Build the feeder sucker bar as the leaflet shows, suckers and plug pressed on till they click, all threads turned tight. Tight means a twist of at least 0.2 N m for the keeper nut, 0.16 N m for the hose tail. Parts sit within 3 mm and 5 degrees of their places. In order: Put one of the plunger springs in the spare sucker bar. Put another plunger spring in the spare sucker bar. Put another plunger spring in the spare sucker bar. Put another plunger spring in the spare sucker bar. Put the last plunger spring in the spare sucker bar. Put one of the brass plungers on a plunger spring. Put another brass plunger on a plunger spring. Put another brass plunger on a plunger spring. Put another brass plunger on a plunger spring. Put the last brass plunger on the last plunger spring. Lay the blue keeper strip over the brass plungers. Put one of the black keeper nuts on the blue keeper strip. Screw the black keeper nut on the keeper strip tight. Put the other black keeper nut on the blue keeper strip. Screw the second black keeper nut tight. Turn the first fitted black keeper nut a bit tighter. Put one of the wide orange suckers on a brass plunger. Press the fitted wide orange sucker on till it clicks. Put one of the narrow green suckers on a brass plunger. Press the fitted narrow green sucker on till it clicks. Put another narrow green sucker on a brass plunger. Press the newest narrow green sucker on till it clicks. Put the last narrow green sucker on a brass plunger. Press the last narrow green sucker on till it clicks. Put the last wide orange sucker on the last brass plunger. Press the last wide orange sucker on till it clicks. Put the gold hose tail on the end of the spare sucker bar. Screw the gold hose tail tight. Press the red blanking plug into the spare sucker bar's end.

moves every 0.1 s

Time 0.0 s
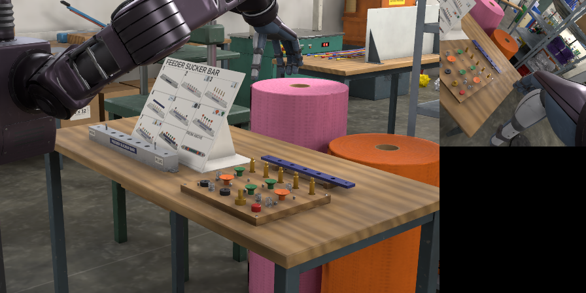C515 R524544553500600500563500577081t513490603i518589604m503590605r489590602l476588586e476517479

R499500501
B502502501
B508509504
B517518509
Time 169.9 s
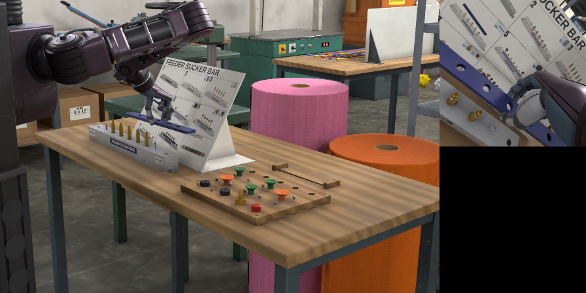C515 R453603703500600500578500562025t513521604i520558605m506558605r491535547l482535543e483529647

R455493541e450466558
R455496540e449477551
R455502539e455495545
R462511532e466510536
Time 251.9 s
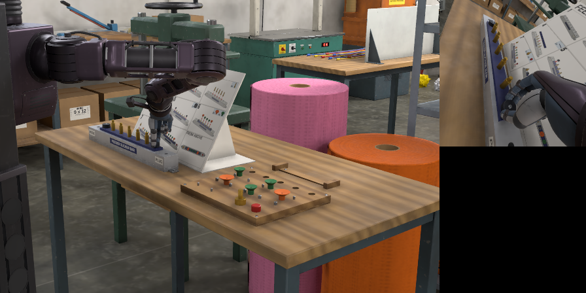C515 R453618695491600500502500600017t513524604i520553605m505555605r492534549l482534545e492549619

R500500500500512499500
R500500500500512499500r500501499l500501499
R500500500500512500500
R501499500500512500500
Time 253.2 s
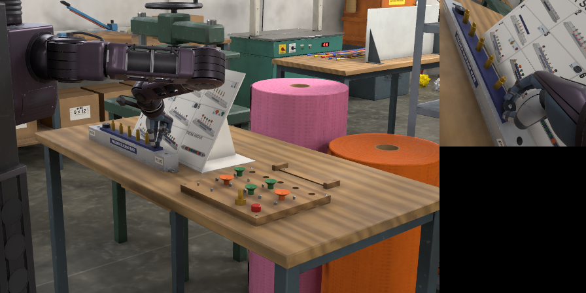C515 R453618695492600503533500594017t510524604i522552605m509556605r491536547l482535542e492553622

R500500500500507500500
R500500500500510500500e499499508
R499500500499511500500t511532484i495483493m504486494
R499499501499511500500
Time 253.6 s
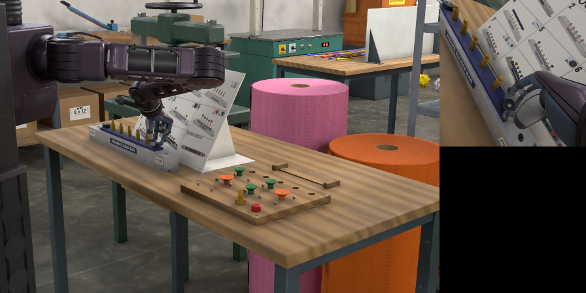C515 R454618694493600504544500590014t510525603i523552605m500551604r491536547l482535542e491553625

R499500501500512500500i494481492m505488495
R498500501500512500500
R497500501500511500500t510531485i494479491m501486493
R496500501500511501500
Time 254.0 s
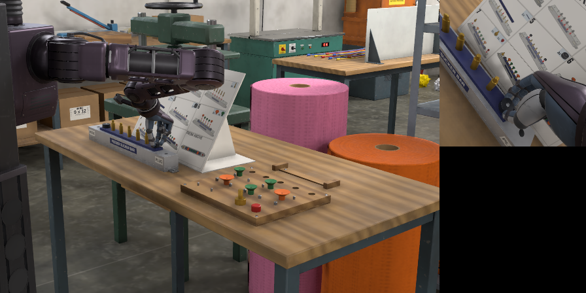C515 R454618694494600505556500583016t511525604i522554606m505553605r491536547l482535542e491555628

R496500502500511500500e498496514
R496499502500509500500t511531484i489480490e498494513
Re498496508
Rt514532484i489480490
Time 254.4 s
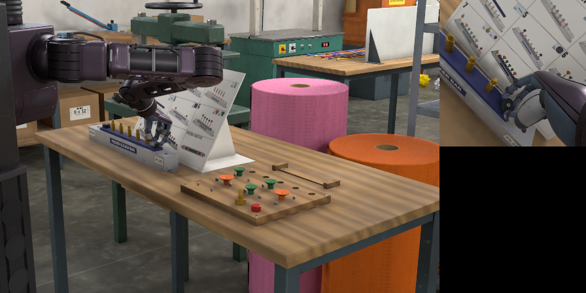C515 R454618694494600505567500575013t509526603i527550605m502552604r491536547l482535542e490554632

hold
hold
R498500501500503500500t516532484
R497500501500506500500e498496509
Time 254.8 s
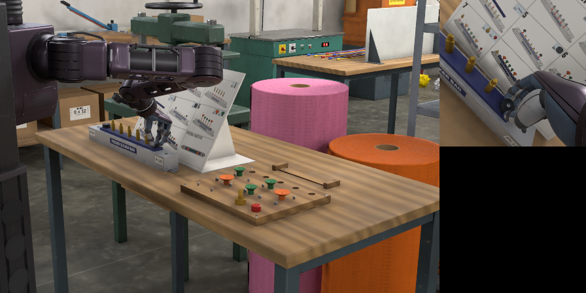C515 R454618694494600505567500574014t508525603i522553606m502552604r491536547l482535542e490554632

R497500501500506500500
hold
Rt517532483
hold
hold
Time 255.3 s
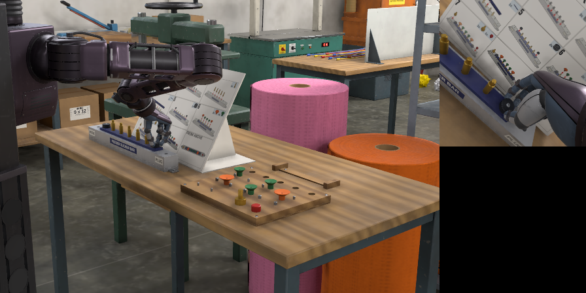C515 R454618694495600506571499570014t508525603i522553606m502551604r491536547l482535542e489553634

R496500502500503501500e498492508
R496500502500506501500e497482515
Re496484514
hold
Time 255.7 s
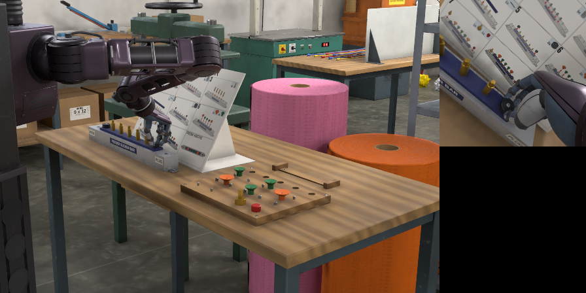C515 R454618694495600506574500567014t508525603i522553606m502551604r491536547l482535542e488548638

R497500502500501500500
hold
hold
R496500502500504501500
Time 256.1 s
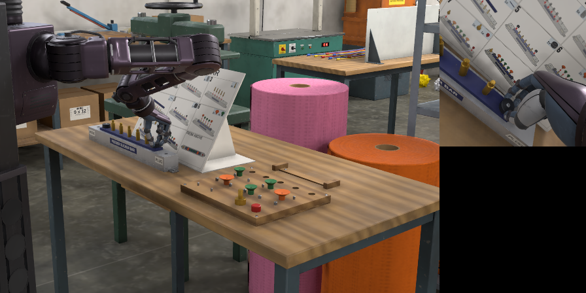C515 R454618694495600506575500566014t508525603i522553606m503551604r491536547l482535542e488547639

R496500502500506501500
R496500502500506500500
Re495485513
hold
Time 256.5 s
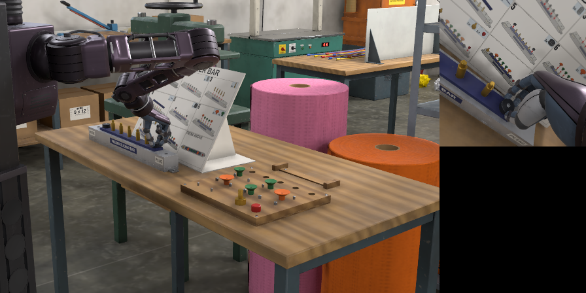C515 R454618694496600507579499561014t507526603i522553605m503552604r491536547l482535542e487545642

hold
hold
R499500500500500500500
hold
hold
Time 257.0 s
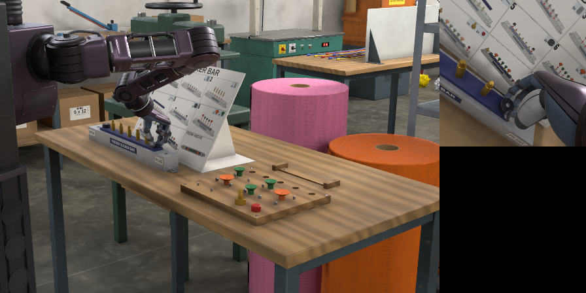C515 R454618694496600507579499562013t508526603i522554606m503550604r491536547l482535542e487544642

Rt518532483m502489495
R499500500500500500500
hold
Rm500493496
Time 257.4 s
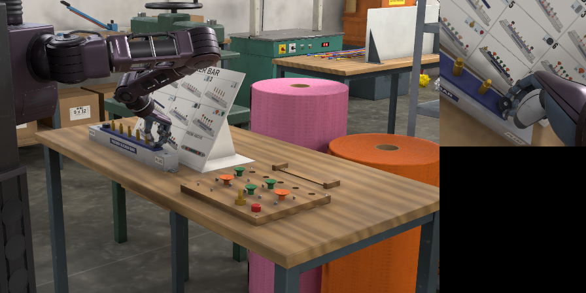C515 R455618693496600507579499562012t512526603i521554606m505546603r491536547l482535542e487544641

Rm500496498
Rt514531483i495474488m500502501
Rt512526488i496479491
Rt505510497i498491497m500501500
Rt500499500i500501500
Rt500497500i499503500m500502500
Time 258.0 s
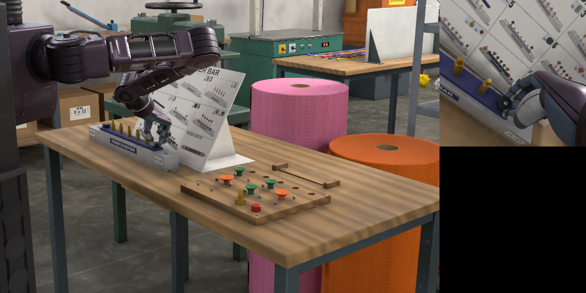C515 R455618693496600507579499561012t512525603i521556606m504544601r491536547l482535542e487544641

Rt501495500i500504500m500504500
Rt501491501i499507500m500515503r500500502l500499501
Rt502491501i499504499m501519504r500498505l501498504
Rt501495501m502521505r500499503l500499503
